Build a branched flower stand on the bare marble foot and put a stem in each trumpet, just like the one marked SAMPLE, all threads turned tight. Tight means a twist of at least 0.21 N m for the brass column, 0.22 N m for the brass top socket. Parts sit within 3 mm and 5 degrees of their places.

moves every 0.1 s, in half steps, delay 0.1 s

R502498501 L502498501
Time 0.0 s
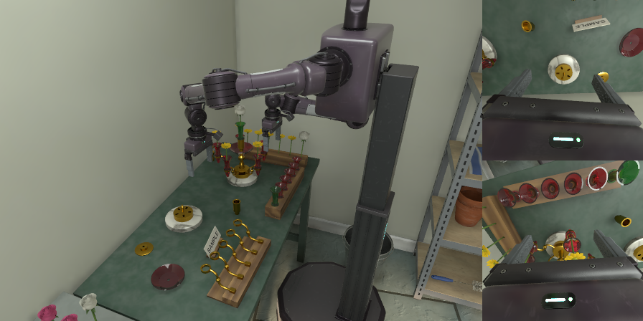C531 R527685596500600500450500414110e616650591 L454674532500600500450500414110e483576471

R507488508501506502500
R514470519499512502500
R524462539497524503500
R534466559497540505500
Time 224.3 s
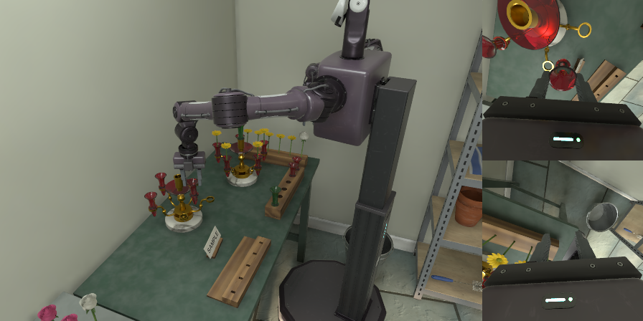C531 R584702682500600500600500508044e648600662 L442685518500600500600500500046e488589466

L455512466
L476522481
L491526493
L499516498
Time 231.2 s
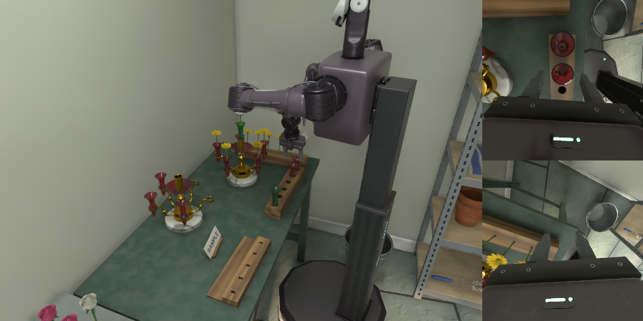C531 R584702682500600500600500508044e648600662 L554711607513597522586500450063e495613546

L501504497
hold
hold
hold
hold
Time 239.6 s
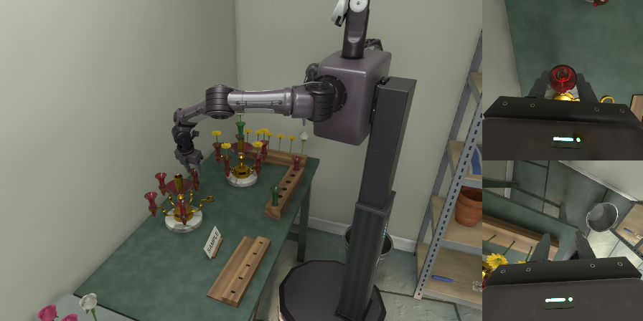C531 R584702682500600500600500508044e648600662 L441704571513597522586500450056e479599507

hold
hold
L503484497
L503462497
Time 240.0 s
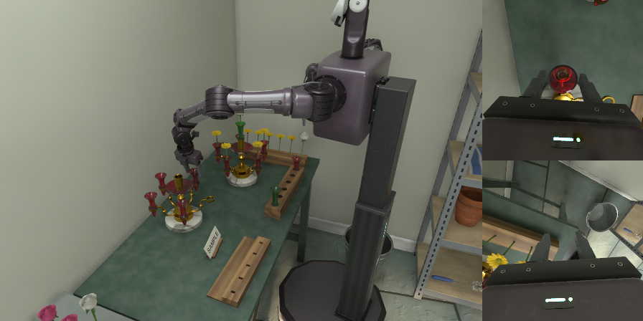C531 R584702682500600500600500508044e648600662 L441704571513597522586500450060e478598506

L516448503502500499503
L542444514
L565444525502500499500
L580446530504500499500
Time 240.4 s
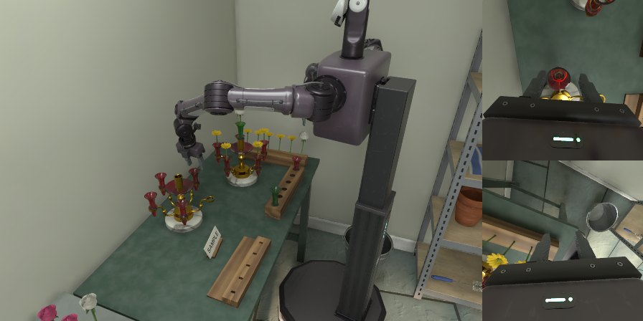C531 R584702682500600500600500508044e648600662 L447693574513596523586500450060e479592501

L587448534503500497500
L589448533503500497500
L590452535503500497500
L591456537503500497500
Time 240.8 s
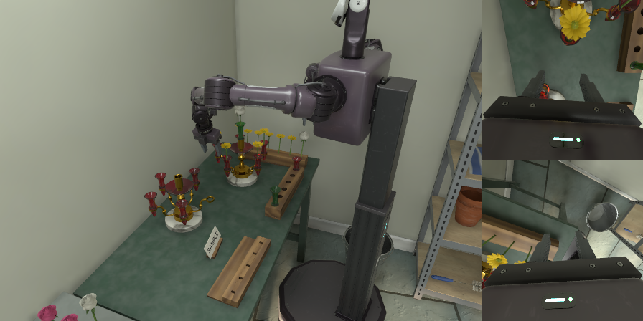C531 R584702682500600500600500508044e648600662 L464683580514596525587500450063e479588497

L595468537503500497500
L597484536504500499500
L599494537506500498500
L600498539505500496500e500504540
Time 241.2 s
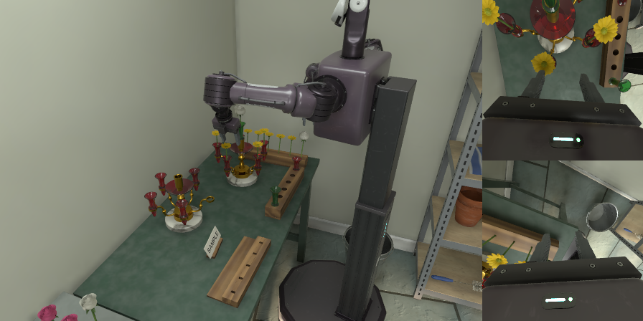C531 R584702682500600500600500508044e648600662 L487676590515595528587500450063e479587500

L600500539
L600498539504500499500
L599498537506500498500
L599500537505502496500
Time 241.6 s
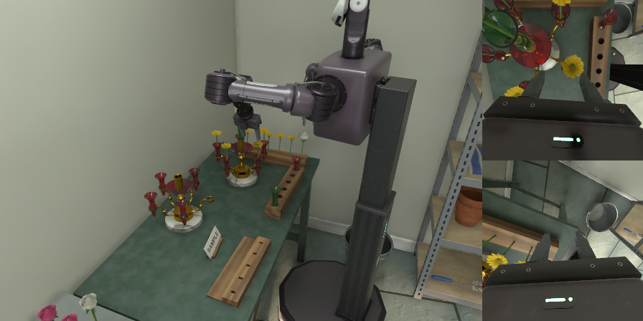C531 R584702683500600500600500508044e648600662 L510676600517594530587500450063e480588511

L597512536505502496500
L592532534
L587548532504500499500
L582558531504500499500e525536572
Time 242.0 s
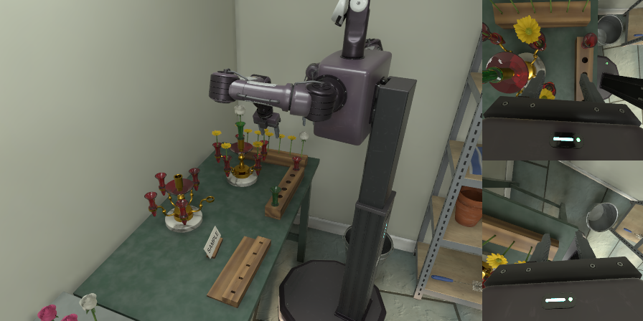C531 R584702682500600500600500508044e648600662 L531681608519593532586500449063e483595526

Re493498503 L578562531504500499500e527542571
L577562529504500499500
L577562529506500498500
L574562526
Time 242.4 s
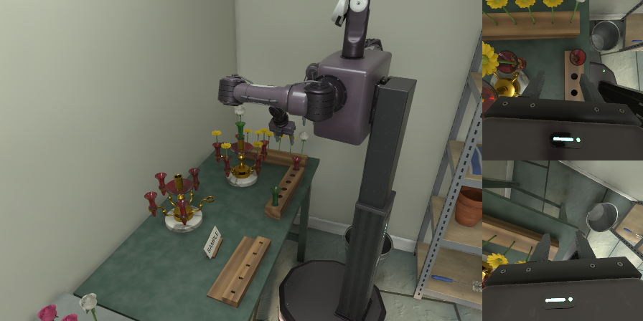C531 R584702683500600500600500508044e648599662 L546693615520592534586500450063e488602538

L559556521504500499500
L539550513
L519542506
L506536500
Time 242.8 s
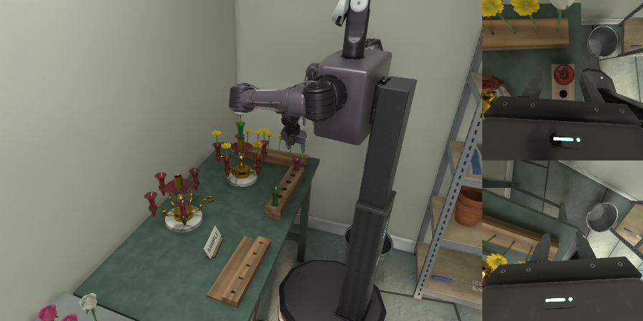C531 R584702683500600500600500508044e647599662 L560708621521591536586500449063e497614548

L503526497
hold
hold
hold
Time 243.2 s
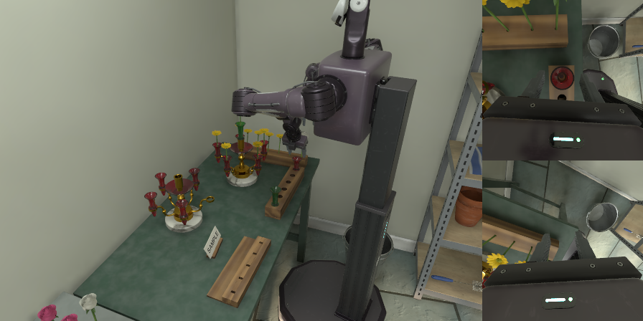C531 R584702682500600500600500508044e647599663 L560712621521591536586500449063e498616548

L499500498
L499502498
L500516496
L502532495
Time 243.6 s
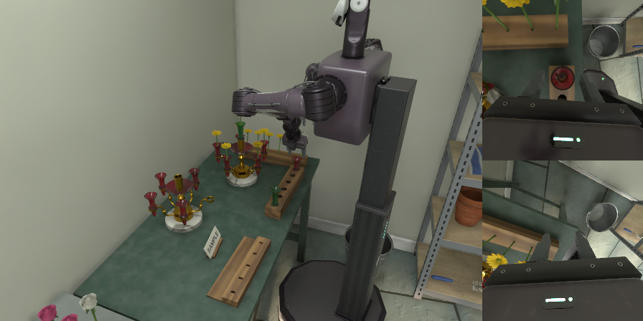C531 R584702682500600500600500508044e647599662 L560713621521591536586500449063e498616548

L503536497
L501532497
L501518497
hold
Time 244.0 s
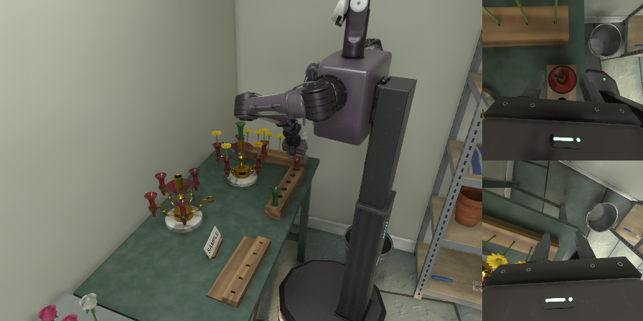C531 R584702682500600500600500508044e647599662 L561721621521591536586500449063e500621548

hold
L499498498500498500480
hold
hold
hold
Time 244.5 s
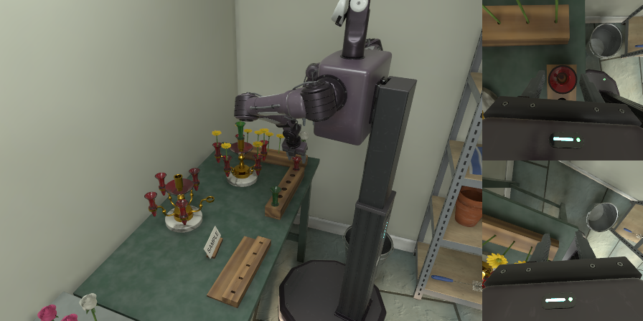C531 R584702682500600500600500508044e647599662 L561721621521591536587500450055e500621548

hold
hold
L501496497
L501478497
L501458497
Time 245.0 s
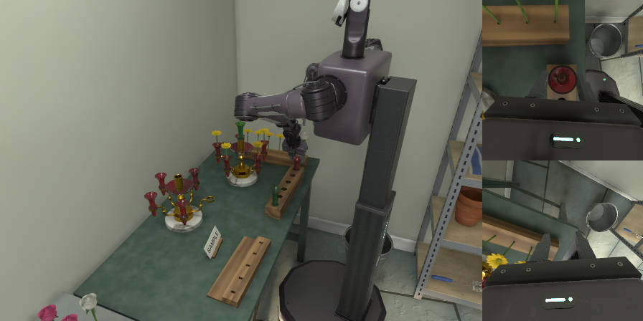C531 R584702682500600500600500508044e647599662 L561719621521591536587500450049e499620548

L499448496
L499444496
L493442492500502500500
L482442481
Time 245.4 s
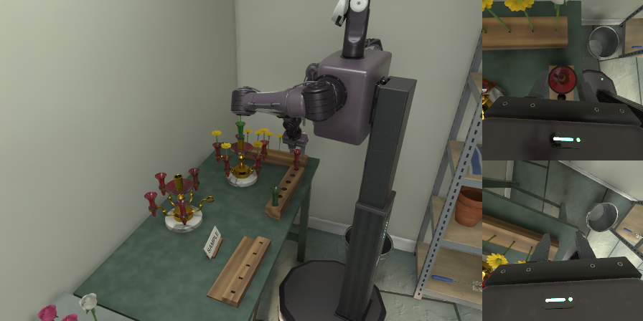C531 R584702682500600500600500508044e647599662 L560707620521591536586500450049e496613547

L465434470500502500500
L453428460502504499500
L449426455
L446426454500504500500
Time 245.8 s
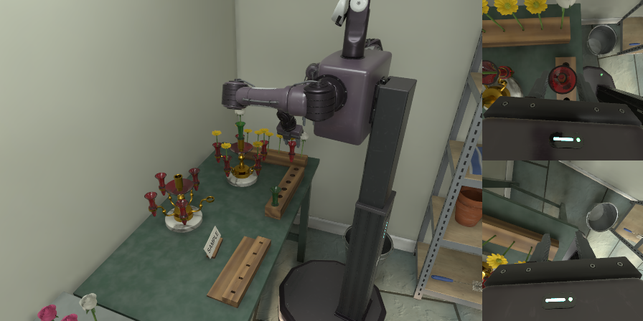C531 R584702682500600500600500508044e647599662 L550692613522590537585500448049e487603536

L447424456498506501500e473442440
Re494500502 L448424458e475442433
L450424457499504498500e482450430
L447424456499504498500
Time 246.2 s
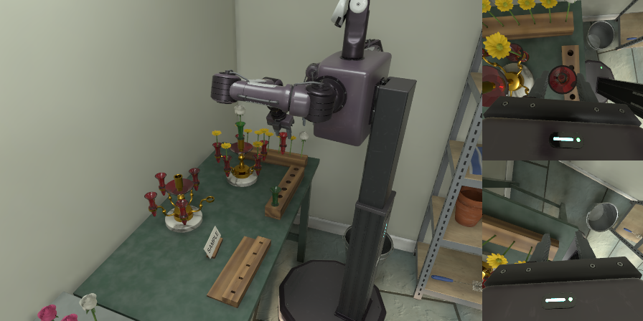C531 R584702683500600500600500508044e648600662 L538675603523591535584500445049e481590520

L446424454500504500500
L446426452500504500500
L441434452500506500500
L435448447500506500500
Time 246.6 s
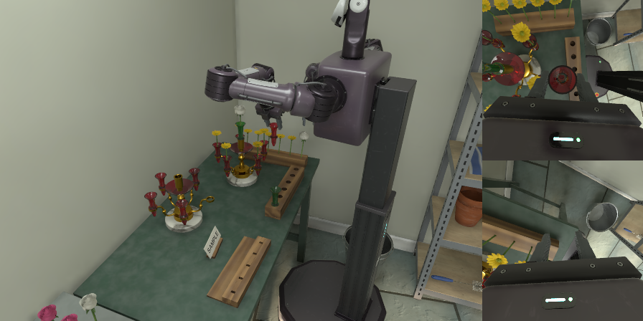C531 R584702682500600500600500508044e648600662 L526659593524591535582500442049e480583501

L431480442500506500500
L426510438498506501500
L423526437498504501500e509512433
L426534438500504500500e512514440
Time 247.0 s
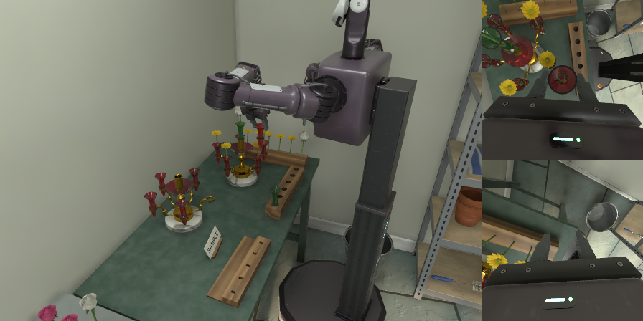C531 R584702682500600500600500508044e648600662 L510659580526591533579500439049e482584483

L426536440500506500500
L427536437500506500500
L427534437500506500500
L426534438500506500500
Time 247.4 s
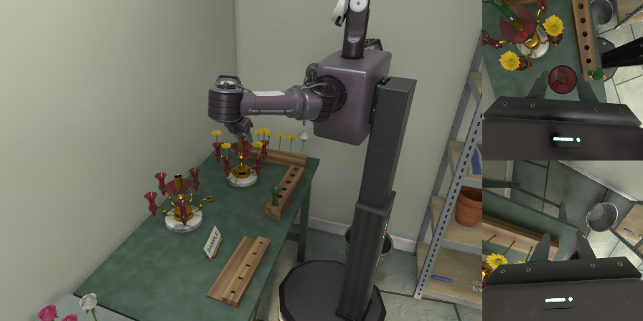C531 R584702682500600500600500508044e648599662 L495667569527590533577500436049e484587474

L426534438498504501500
L428534439499504503500
L428534439501506502500
L428536439500506500500e500502496
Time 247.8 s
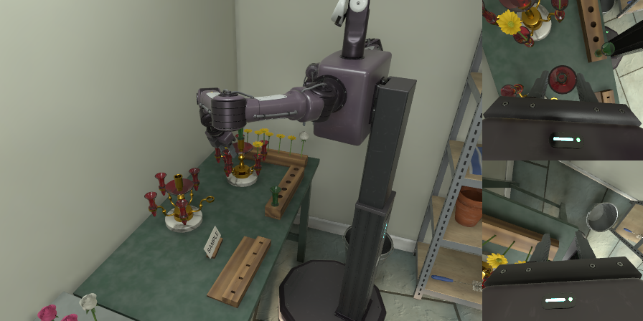C531 R584702682500600500600500508044e648599662 L476675554529591531573500432049e487591466

L428534439500506500500e497496510
L432532444e495502510
L450534457498502501500
L471536473498502501500
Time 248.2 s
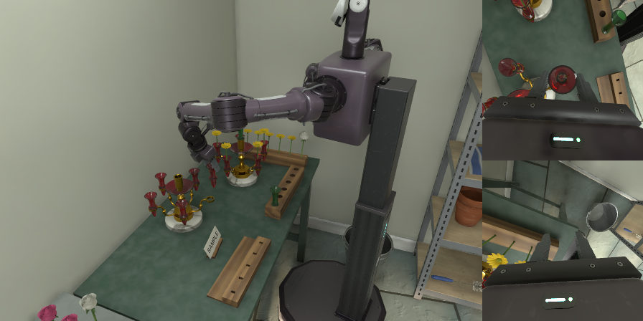C531 R584702682500600500600500508044e648600662 L462684542530590530571500430049e487592467

L486534486
L495530493
L499516498
L502504499
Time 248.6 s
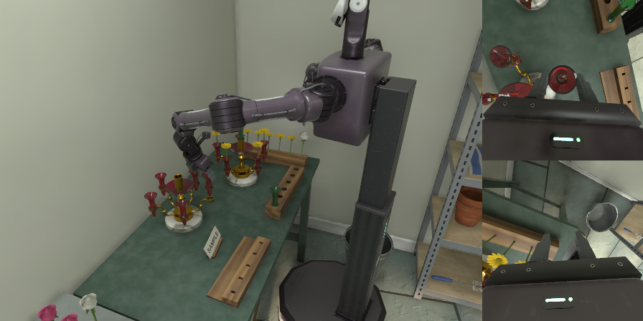C531 R584702682500600500600500508044e648600662 L460690540530591529571499429049e486594469

hold
hold
hold
hold
L501510497
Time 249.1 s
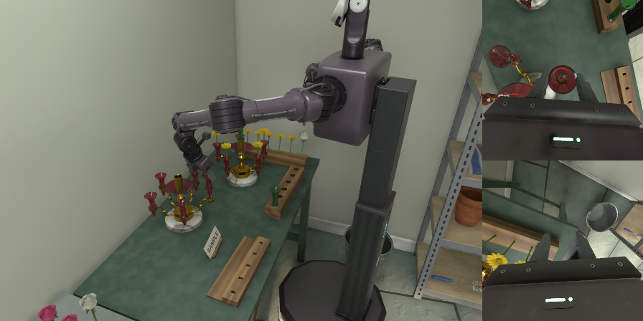C531 R584702682500600500600500508044e648600662 L460690541530591530571500430049e486594469

L502522499
L504532499
L502534499
L501538497
